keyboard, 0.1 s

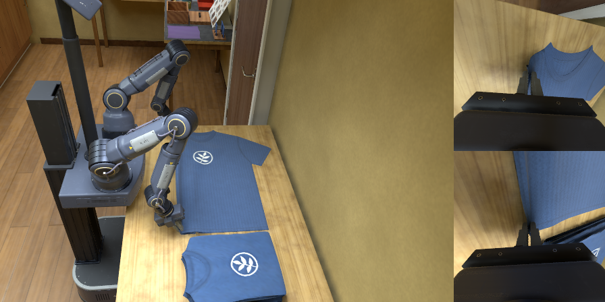R -91 1181 865, 40 91 5, 91 -40 11, 4. L -169 1182 1481, 40 91 5, 91 -41 11, 6. Base. Camera 1206, 6 65 76, 100 -9 0

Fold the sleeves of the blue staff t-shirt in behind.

R> a1 z2 L> a1
